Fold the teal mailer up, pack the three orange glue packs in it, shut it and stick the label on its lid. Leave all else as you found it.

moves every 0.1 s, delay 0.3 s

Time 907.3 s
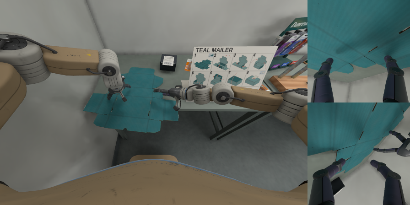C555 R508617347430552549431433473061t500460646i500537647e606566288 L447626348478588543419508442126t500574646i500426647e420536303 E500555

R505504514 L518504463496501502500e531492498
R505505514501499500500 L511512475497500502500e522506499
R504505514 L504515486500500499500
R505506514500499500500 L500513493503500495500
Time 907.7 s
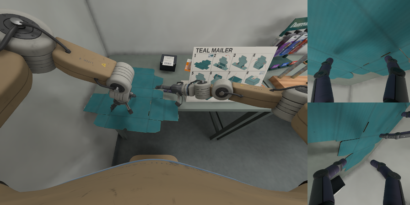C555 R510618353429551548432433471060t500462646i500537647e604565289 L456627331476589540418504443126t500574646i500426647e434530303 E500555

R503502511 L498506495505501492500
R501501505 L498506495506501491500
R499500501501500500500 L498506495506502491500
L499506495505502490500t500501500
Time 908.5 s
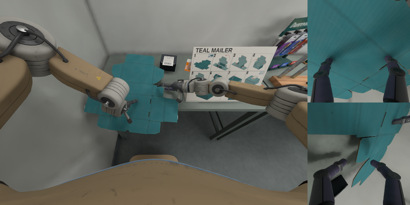C555 R511621360427550546434432468059t500462646i500537647e601566291 L457631327492586551418524447126t500574646i500425646e427533304 E500555

R465500503500489501500 Lt500499501i500502501
R465499504500489501500 Lt500494502i500509503
R468499503500490501500 Lt500488503i500517505
R472499503500491500500 Lt500485504i500523506
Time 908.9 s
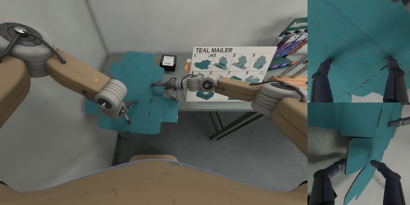C555 R498622361420549534440431459059t500462646i500537647e588566296 L457631327493585551419524447126t500575646i500424645e427533304 E500555

R480498501501492499500 L500503500498499502500t500484505i500524507
R489496497502494500500 L501503502495498505500t500488504i500521507
R496495494504496500500 L501503504493498508500t500493502i500515505
R499494493504497500500 L501504504492498510500t500495502i500511504e524498499
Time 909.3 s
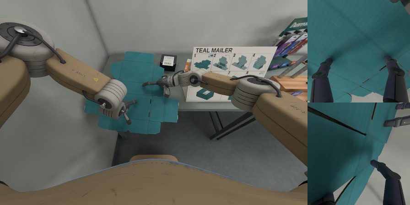C555 R487621363416548523447431451060t500462646i500537647e573565300 L457631326492586551418523447126t500572647i500426646e427533304 E500555

R499494494504497500500 L500505505492498512500t500497501i500507502e526500498
R500494495504496501500 L500505505492499512500t500498501i500505502e525504498
R500492492507495501500 L499506504494499510500t500498500i500503501e521508498
R499488485512493499500t500503500 L499506502498500508500t500499500i500503501e519506497
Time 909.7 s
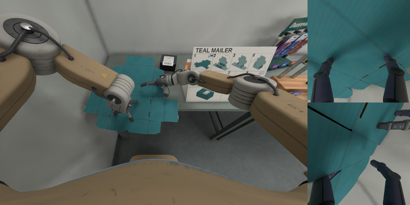C555 R486620361414547520450433444061t500460646i500537647e573564301 L458631328480589542418509443126t500573647i500428647e435531304 E500555

R499487478515490498500t500504500e525494499 L499506499501500506500i500503501
R499487475516490498500e520492500 L499506499502500505500t500500501i500502501
R498491474516490498500t500505500e517492498 L498506499502500505500
R498495473517490498500 L498506499501500505500t500499500i500501501
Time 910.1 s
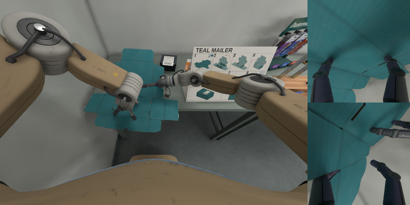C555 R486616356412544518457443431062t500459646i500537647e580562300 L458630328473587541418501443126t500574646i500427646e441531303 E500555

R498499474516489498500t500506500 L498506499500500504500
R498501474516489499500 L498506499500500503500
R498504475515490499500t500507500
R497506475514491499500t500508500 Lt500500501
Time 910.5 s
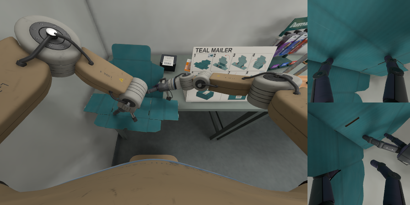C555 R486614346411542516467462414062t500459646i500537647e587561299 L458631328470584544418500443126t500574646i500426646e444532302 E500555

R498504485507495499500
R498499502496501500500t500507499
R499496516488506500500
R499495523484509500500t500504499
